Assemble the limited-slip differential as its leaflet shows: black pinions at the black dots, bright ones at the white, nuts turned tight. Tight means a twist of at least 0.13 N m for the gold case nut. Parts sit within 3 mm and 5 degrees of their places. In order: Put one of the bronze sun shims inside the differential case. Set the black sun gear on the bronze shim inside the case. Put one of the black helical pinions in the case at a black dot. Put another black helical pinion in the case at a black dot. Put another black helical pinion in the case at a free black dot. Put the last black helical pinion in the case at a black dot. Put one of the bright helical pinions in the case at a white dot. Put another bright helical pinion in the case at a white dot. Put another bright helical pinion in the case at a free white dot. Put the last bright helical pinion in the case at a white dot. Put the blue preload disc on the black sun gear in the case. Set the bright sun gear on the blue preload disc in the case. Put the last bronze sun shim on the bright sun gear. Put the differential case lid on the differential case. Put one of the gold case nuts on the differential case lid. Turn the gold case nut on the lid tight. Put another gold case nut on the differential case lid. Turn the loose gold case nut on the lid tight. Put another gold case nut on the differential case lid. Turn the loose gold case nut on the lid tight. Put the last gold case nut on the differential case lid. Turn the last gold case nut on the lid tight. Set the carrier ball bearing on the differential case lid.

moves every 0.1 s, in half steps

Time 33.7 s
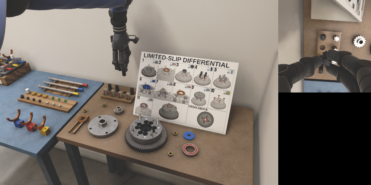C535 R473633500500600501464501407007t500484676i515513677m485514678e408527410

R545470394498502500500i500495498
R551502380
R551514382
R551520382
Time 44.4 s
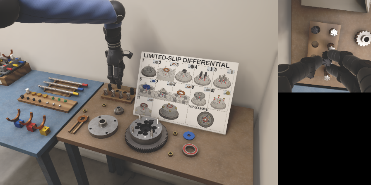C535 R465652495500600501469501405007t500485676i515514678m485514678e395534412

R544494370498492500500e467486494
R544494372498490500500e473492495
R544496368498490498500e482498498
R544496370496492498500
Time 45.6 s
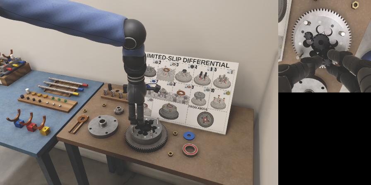C535 R491651423500600501486501401007t500485676i515514678m485514678e389524409

R504508481
hold
hold
hold
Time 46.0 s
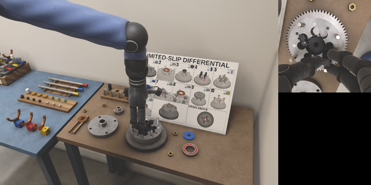C535 R491653421499600500488500401007t500485676i515514678m485514678e390525409

hold
hold
R498500498498500498500
R496504498494500499500
R496506498494500499500
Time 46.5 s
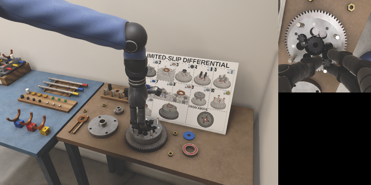C535 R491654421500600498488498401007t500485676i515514678m485514678e390526410

R498504498496500498500
R498504498
R498504498
R498506496
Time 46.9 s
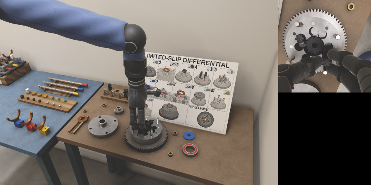C535 R491655421501600496488496401007t500485676i515514678m485514678e389528410

R500508496
R500508498
R498506498
R498506498
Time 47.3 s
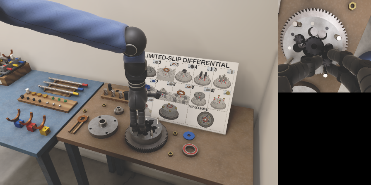C535 R491658421501600496488496401007t500485676i515514678m485514678e389530411

R498506498
R498506498
R498506498
R500506498
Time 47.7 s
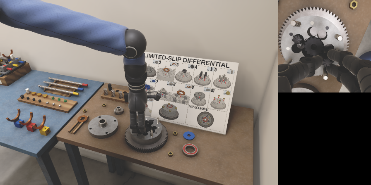C535 R491660421501600496488496401007t500485676i515514678m485514678e389531411

R500508498t500508497i500493497
hold
R498500496
hold
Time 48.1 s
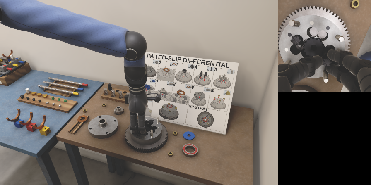C535 R491661421501600496488496401007t500485676i515514677m485514678e390532412

hold
R500496498
hold
Rt500506498i500495498m500494498
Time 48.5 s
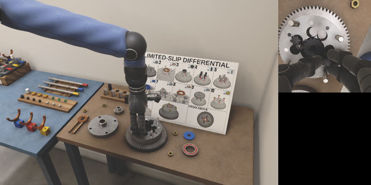C535 R491662421501600496488496401007t500485676i515514677m485514678e390532412

Rt500502499i500498499m500498499
Rt500499500i500501500m500501500
Rt500498500i500502500m500502500
Rt500497500i500503500m500503500
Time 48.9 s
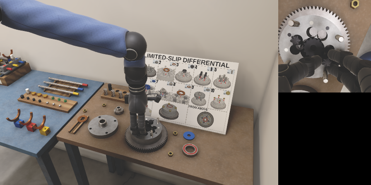C535 R491662421501600496488496401009t500483676i515515678m485515678e390532412

Rt500496500i500504500m500504500
Rm500504500
hold
Rt500498500i500502500m500502500
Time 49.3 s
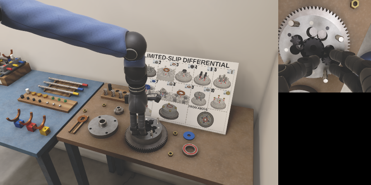C535 R491661421501600496488496401018t500479676i515519678m485520678e390532412

hold
R498494498
R498484498
R498466496
R500436496502500500500
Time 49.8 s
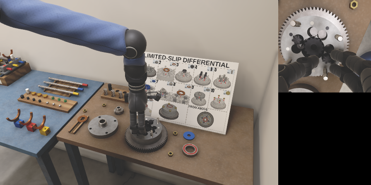C535 R491659421501600496488496401020t500478676i515520678m485521678e389530411

R494418505e500450482
R477440545
R456478589
R443506621500500500500
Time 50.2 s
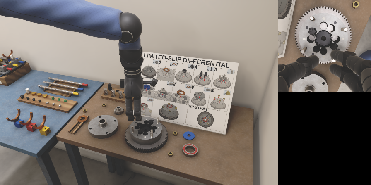C535 R488648427501600497488497401020t500478676i515520678m485521678e385523408

R442512629502498502500
R441514623502486502500e499520506
R441512623504470500500e501526510
R439512624504442500500
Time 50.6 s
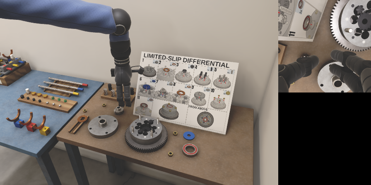C535 R475651457501600497498497400020t500478676i515520678m485521678e382527409

R439512624504416502500
R440514626502402502500
R441514623504398502500e532542517
R440514626504398502500e546538517
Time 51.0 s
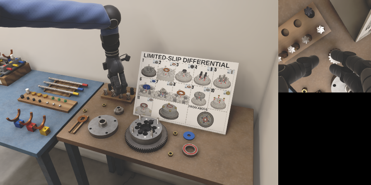C535 R462655483501600498559497419020t500478676i515520678m485521678e383537412

R441510623504400502500e557548520
R446512611502408502500e568548518
R455512598504420502500e576548518
R466504572504440504500
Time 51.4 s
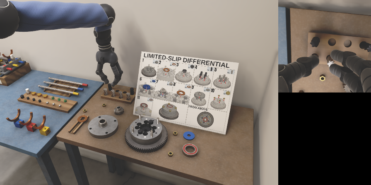C535 R451658508501600499596498472020t500478676i515520678m485521678e394544415

R479502543504462504500
R490498519502480502500
hold
hold
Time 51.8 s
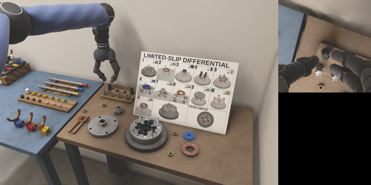C535 R449658514500600499599500490020t500478676i515520678m485521678e399548416

hold
R498516496
R496534496
R498542496
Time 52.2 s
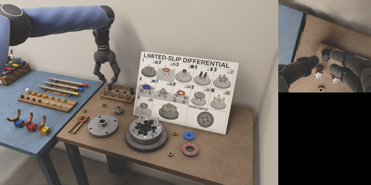C535 R448661514500600500599500490020t500478676i515520678m485521678e399551417

R498532498
R500516496502502500500
hold
R498496496
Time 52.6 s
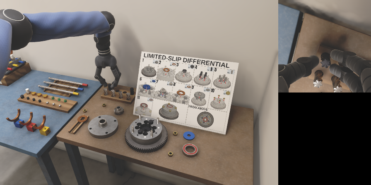C535 R449667514500600500599500489020t500478676i515520678m485521678e398553417

hold
Rt500504500i500497500m500496500
Rt500505500i500496500m500495500
Rm500495500
